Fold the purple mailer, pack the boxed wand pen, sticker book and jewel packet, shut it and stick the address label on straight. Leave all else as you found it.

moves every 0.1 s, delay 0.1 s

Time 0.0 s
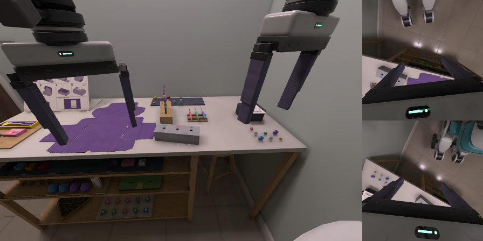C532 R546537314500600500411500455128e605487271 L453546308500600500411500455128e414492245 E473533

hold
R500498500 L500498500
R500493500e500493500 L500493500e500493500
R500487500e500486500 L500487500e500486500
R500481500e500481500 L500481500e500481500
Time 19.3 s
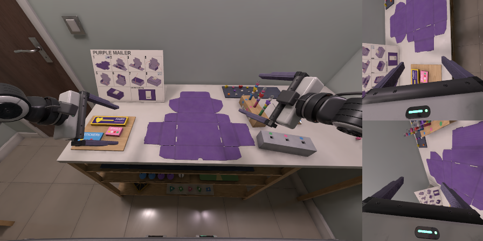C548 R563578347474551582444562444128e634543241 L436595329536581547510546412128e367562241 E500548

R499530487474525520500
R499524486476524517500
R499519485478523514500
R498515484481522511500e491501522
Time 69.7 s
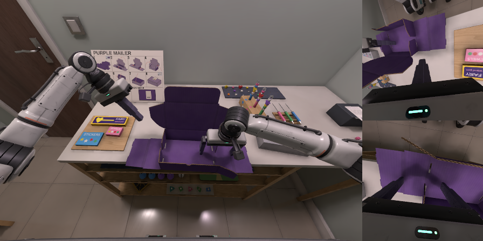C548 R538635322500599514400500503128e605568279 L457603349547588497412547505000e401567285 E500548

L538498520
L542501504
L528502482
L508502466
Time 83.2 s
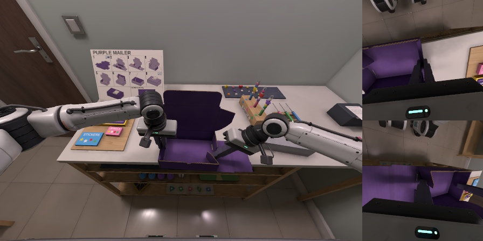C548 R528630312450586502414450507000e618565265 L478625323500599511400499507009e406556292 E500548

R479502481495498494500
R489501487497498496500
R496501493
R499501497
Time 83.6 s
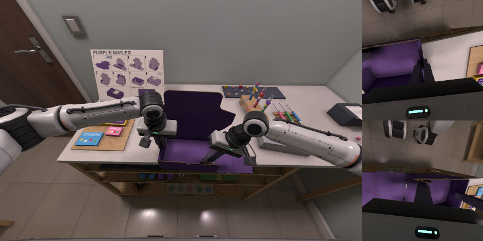C548 R521631306457590496410457507000e614567269 L478625323500599511400499507009e407556292 E500548

hold
hold
R499500504
R497499510
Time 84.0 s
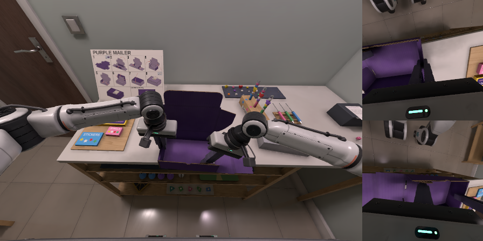C548 R520631306457590496410457507000e613567270 L478625323500599511400499508009e406556292 E500548

R494498519
R493499528
R495489524e489494515
R500470509
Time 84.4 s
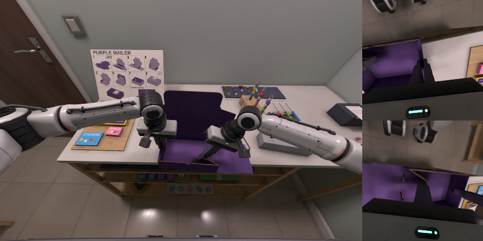C548 R518630315457590495410457507000e608566275 L478625323500599510400499507009e406556292 E500548

R509458496500501500500
R518459489
R528470486
R538484485
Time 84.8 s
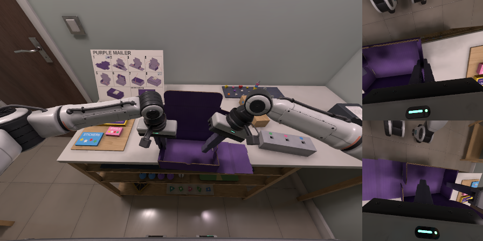C548 R523614313457590496410457507000e616559272 L478625323500599511400500507009e406556292 E500548

R545497485
R547505486500500499500
R547509488501500497500
R548511490502500496500
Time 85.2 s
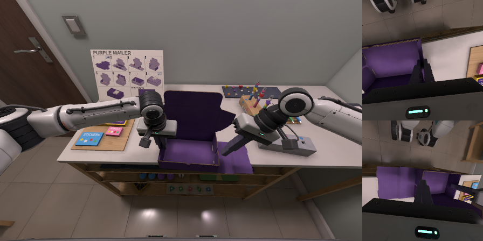C548 R543613307457590497410458507000e627553256 L478625323500599510400499507009e406556292 E500548

R548513492502501496500
R548514492502501497500
R548514491502501497500
R547514491502501496500
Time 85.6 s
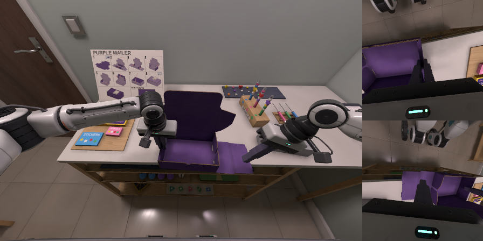C548 R564618303462592501408462507000e634545241 L478625323500599510400500507009e406556292 E500548

R539522493501501496500
R524535496
R511534498500500499500
R504518499
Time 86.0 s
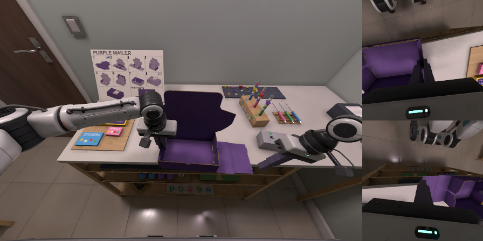C548 R577630300465594502407465507000e635544236 L478625323500599510400500507009e406556292 E500548

hold
hold
hold
hold
R492522501
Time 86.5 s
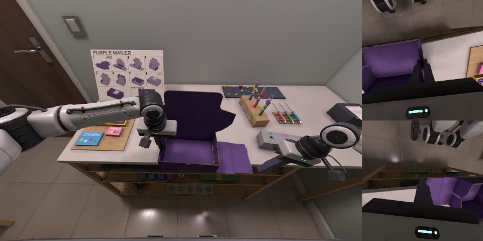C548 R578632300466594502406466507000e635544236 L478625323500599510400499507009e406556292 E500548

R485538502
R486518501
R490484501
R490466501501500499500
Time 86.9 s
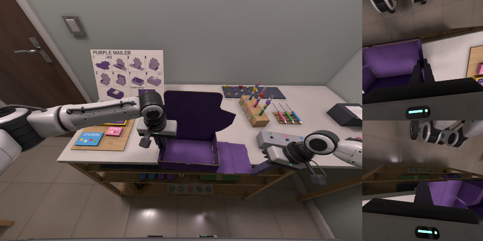C548 R574640301466594502406466508000e633549239 L477625323500599511400499507009e406556292 E500548

R486461502500500498500
R481460504500500496500e498495512
R476459508500500493500
R472461512499500489500
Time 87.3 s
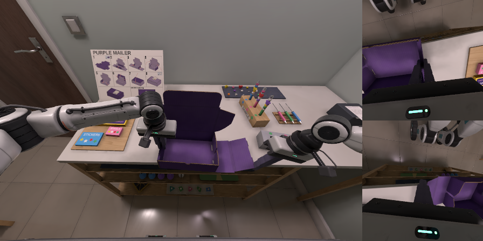C548 R568623302471596503405471508000e633547244 L477625323500599511400499507009e406556292 E500548

R468465515498500487500
R465470517499500487500
R463475517499500487500
R459483517499500489500
